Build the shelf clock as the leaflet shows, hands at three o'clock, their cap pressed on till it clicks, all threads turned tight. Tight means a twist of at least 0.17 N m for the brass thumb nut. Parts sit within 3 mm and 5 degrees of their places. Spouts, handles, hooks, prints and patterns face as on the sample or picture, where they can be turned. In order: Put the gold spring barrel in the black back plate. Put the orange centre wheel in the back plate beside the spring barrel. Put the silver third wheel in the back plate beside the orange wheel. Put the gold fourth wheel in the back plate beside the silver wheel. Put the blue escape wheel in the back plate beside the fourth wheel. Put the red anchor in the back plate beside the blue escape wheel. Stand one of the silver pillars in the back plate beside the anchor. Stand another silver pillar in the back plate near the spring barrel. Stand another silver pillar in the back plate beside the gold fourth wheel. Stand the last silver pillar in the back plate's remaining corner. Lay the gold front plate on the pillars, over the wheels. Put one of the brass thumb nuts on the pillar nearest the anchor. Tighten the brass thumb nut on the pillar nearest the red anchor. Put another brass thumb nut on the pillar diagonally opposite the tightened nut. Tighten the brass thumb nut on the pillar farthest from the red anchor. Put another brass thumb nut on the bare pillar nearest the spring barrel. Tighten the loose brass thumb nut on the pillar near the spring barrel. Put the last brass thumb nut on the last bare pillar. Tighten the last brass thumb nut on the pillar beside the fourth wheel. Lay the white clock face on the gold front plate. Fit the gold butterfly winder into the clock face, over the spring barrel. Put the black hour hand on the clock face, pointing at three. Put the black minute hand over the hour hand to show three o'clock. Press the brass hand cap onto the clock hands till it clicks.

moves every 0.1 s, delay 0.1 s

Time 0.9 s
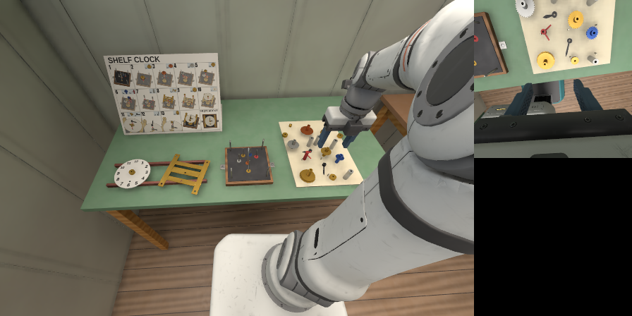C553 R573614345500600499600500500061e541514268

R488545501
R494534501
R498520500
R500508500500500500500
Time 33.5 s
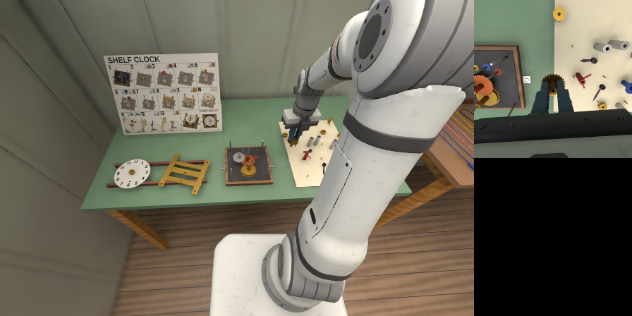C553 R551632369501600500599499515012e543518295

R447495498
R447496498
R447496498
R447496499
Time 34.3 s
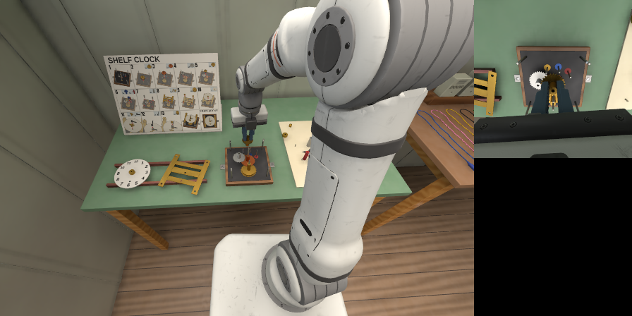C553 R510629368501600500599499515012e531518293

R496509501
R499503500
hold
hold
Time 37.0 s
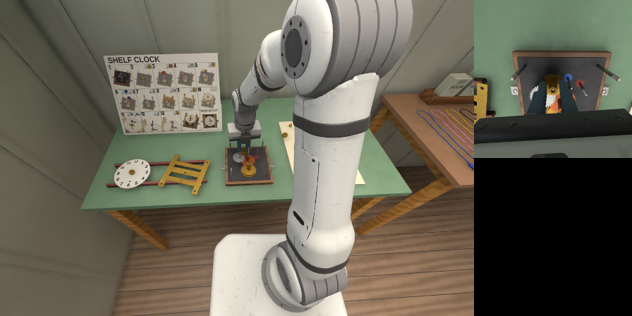C553 R508645368500600500599500515020e527522303

R511472499
R522474499500500500507
R536484498
R547495497
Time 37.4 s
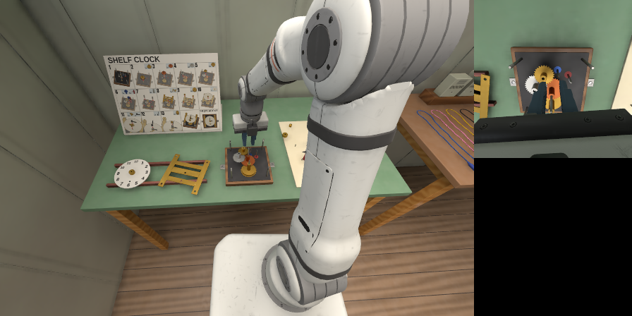C553 R514634367500600500599500515020e531519296

R553501497
R553502497
R553503497500500499500
R553503497
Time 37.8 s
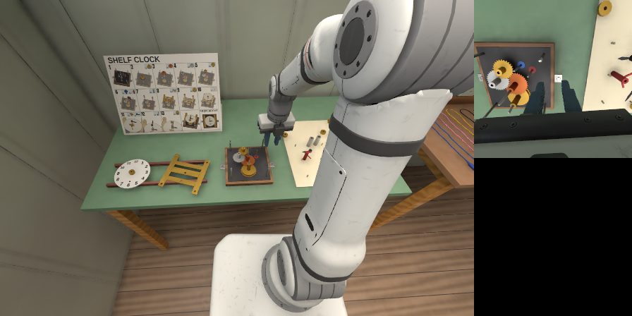C553 R536635366499600500599501515027e538518293

R554503497
R554502497
R554502497
R553503497
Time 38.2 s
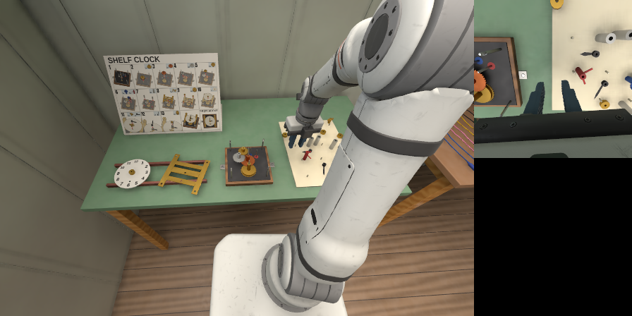C553 R559636365499600500599501515027e544518293

R553503497
R554502497
R554502497
R553503497
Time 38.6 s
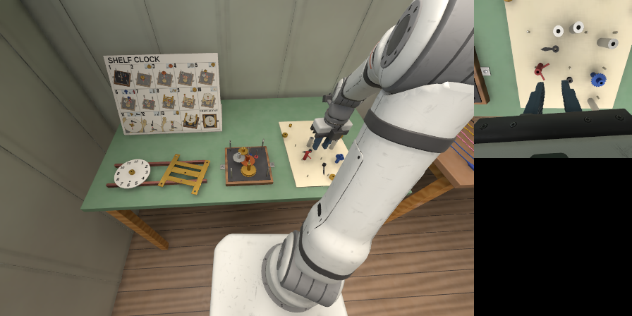C553 R581637363499600500599501515027e552519296

R549503497
R543504498499499499500
R528509499
R514514500
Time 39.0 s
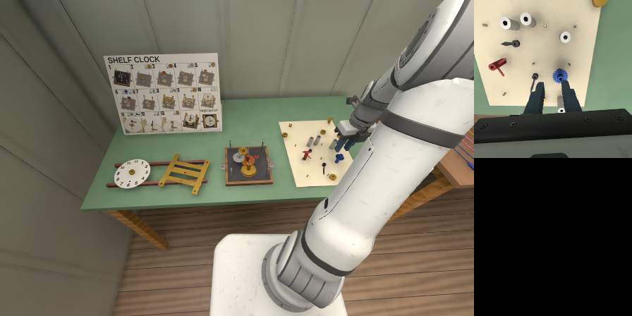C553 R601638362500600499599501516027e560522299

R505510500
hold
hold
R499500500
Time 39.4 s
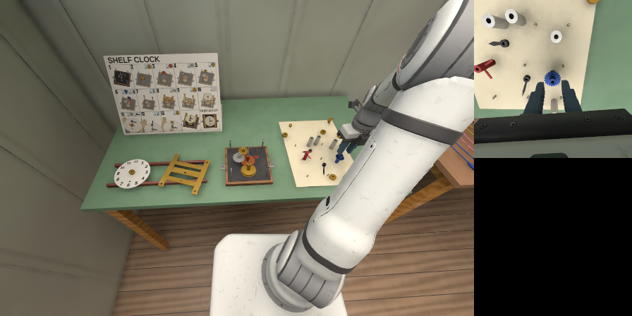C553 R603642362500600499599500516027e563524302

R499501500
R500507500500501500500
R500513500
R500515500
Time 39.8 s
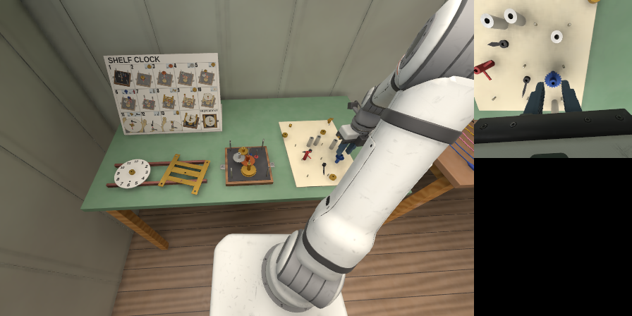C553 R603644362500600499599500515027e564524302

R499513500501500500500
R499508499
hold
hold
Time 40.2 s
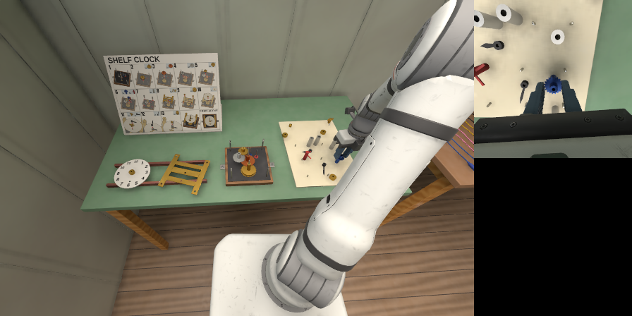C553 R602648362500600500599500515027e565526305

R500499500500500500473
hold
hold
R500500500
hold
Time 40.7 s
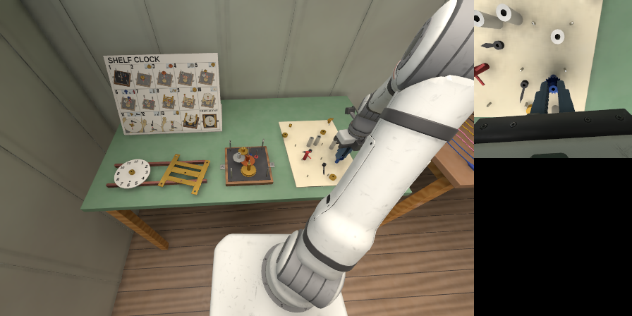C553 R602648362500600500599500515012e565526305

hold
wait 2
R499489500
R497477500500499500500
R485467501500495500500
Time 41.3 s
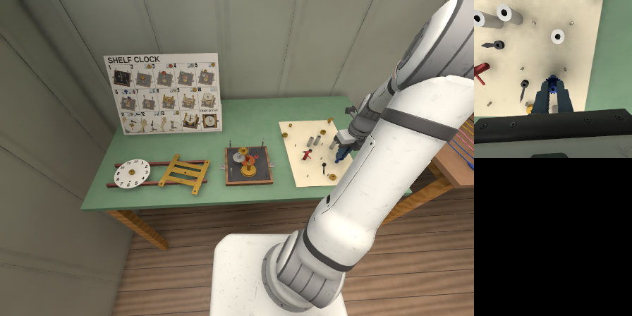C553 R602647362500600500599500515011e564525304

R472465502500491500500
R459474503500487500500
R450486503500485500500
R446494504499484501500
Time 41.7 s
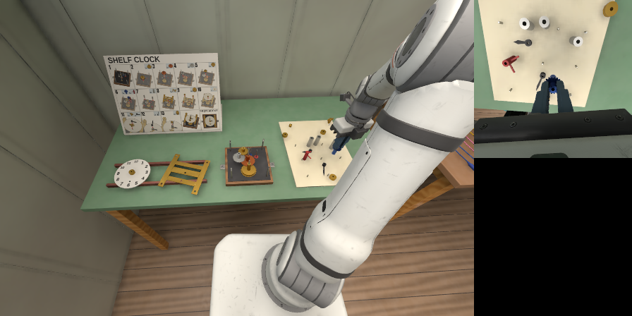C553 R592634363500600500596500527011e556520296

R445495504500483501500
R446496504500483501500
R445496504500483500500
R445496505500483500500
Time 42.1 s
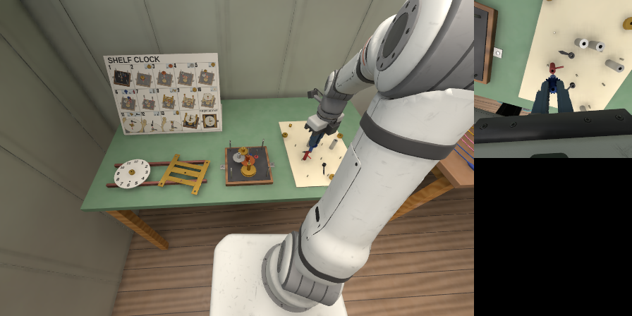C553 R569631364500600500587500550011e547518292

R445496504500483501500
R445496504500483501500
R445496504500483501500
R445496505500483501500
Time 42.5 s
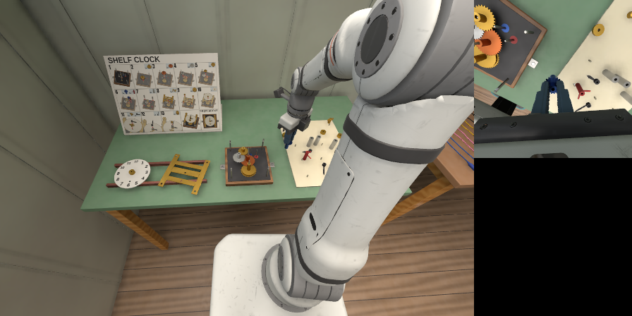C553 R545630366501600500572500570011e541517290

R446496504500484501500
R450497504500485500500
R456498504500486500500
R471505503500491501500
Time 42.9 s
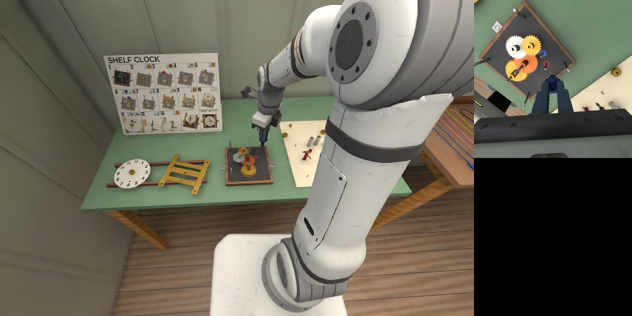C553 R523628368501600500553500585011e535517291

R485512502500495501500
R495510501
hold
hold
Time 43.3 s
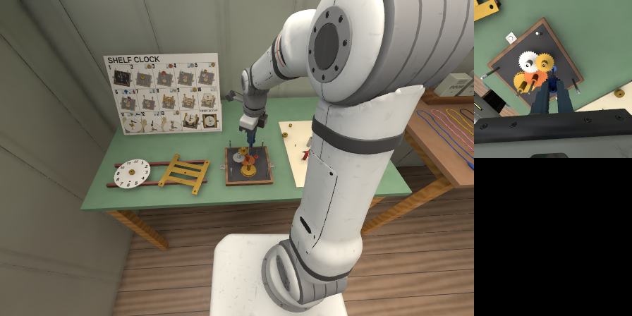C553 R515631368501600499545500589011e532518294

hold
R500504500
R500508500
R500510500
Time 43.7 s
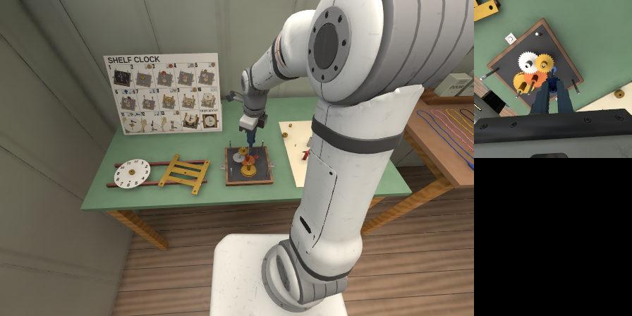C553 R515632369500600500545500589011e532519295

R500511500
R500516500
R500521499
R500521500
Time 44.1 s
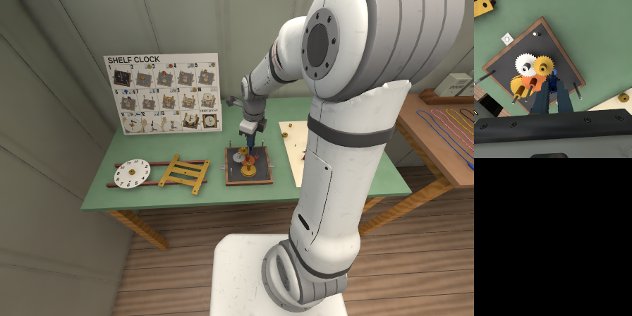C553 R515637369500600500545500589011e531520298

R500517500
R500509500
hold
hold
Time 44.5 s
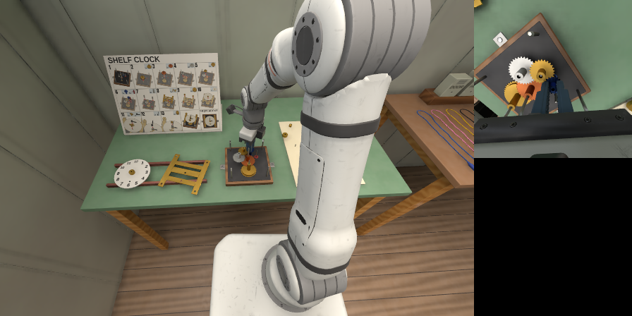C553 R515644369500600499545500589011e530522303

R500500500500500500510
R500500500500500500509
hold
hold
hold
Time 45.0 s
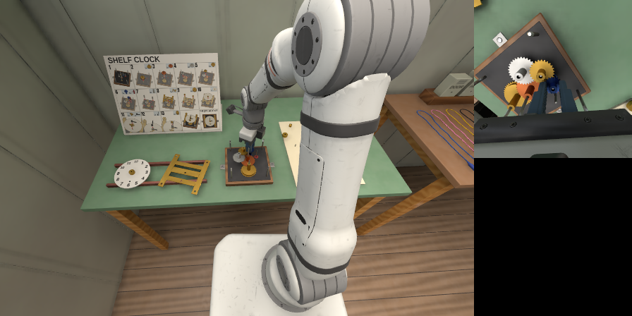C553 R515644369500600500545500589020e530522303

hold
R501488499
R505476499
R517470499
R531472499500499500507
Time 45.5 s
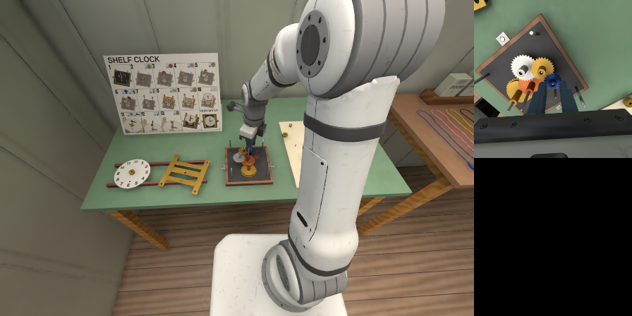C553 R515639368500600500545500589020e531520299

R544484498
R552498497
R556506497499499500500
R556508497
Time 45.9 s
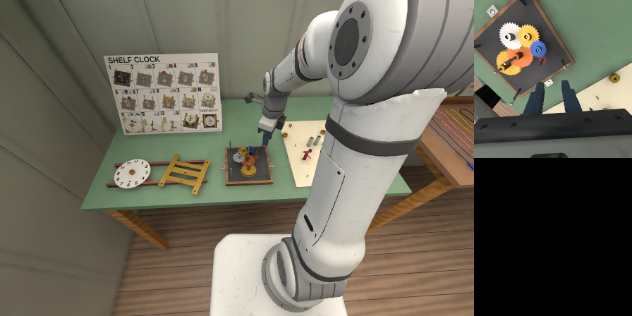C553 R532632368500600500544500590027e537518293

R556508497500498499500
R556508497
R554508498500499499500
R548508498500499499500
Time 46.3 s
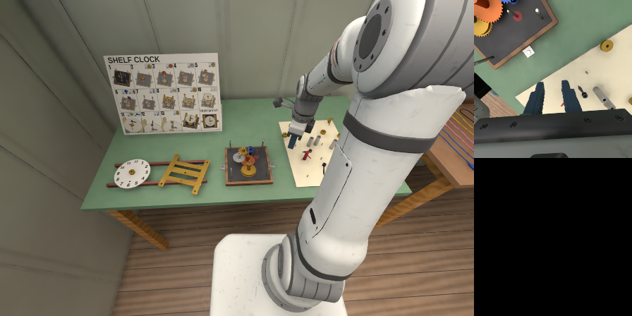C553 R556636366499600499542501591027e544518295

R532512499
R517516499
R506512500
hold
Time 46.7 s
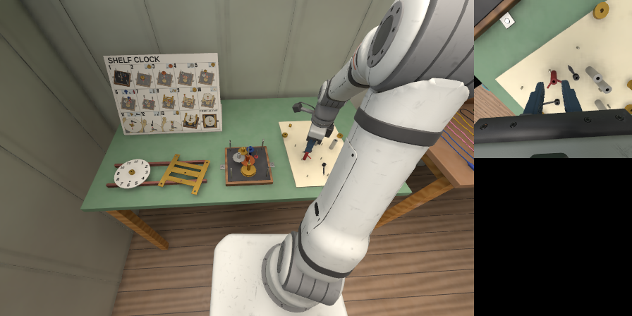C553 R570640366500600499542501591027e550520299

hold
hold
R500507500
R500513499500501500500
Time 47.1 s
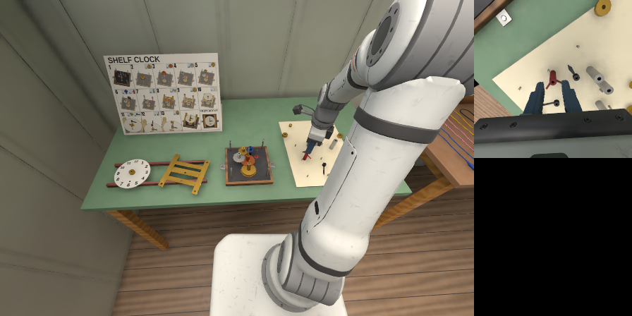C553 R571642366500600499542501591027e550521300

R500516500
R500513500
R500508500
hold
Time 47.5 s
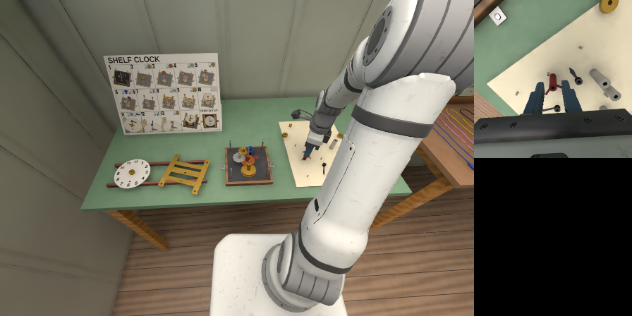C553 R571647366500600499542501591027e551522303

hold
R500500500501500500473
hold
R500499500500500500500
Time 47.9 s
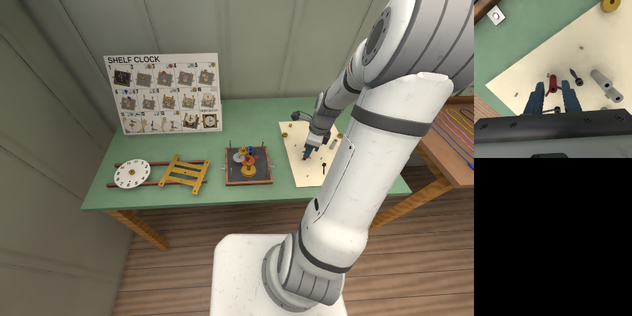C553 R571648366500600500542500591027e551522304

hold
hold
hold
hold
